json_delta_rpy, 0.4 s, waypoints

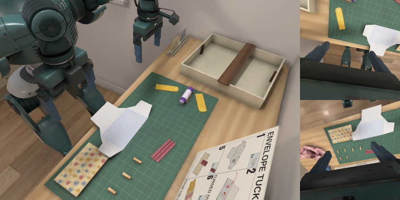R 380 -171 273, 0 0 -100, 0 100 0, 110. L 381 169 220, 0 0 -100, 0 -100 0, 110. Base. Camera 727 -378 665, -36 57 -74, 85 53 0

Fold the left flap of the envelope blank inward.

{"right": {"position": {"x": 4.8, "y": -4.6, "z": -9.9}, "rotation": {"roll": 0.7, "pitch": 0.7, "yaw": -5.5}}, "left": {"position": {"x": 1.8, "y": -5.7, "z": -9.3}, "rotation": {"roll": 0.0, "pitch": -0.1, "yaw": 5.5}}, "base": {"forward": -0.4, "left": -0.1, "turn_left": 0.0}}
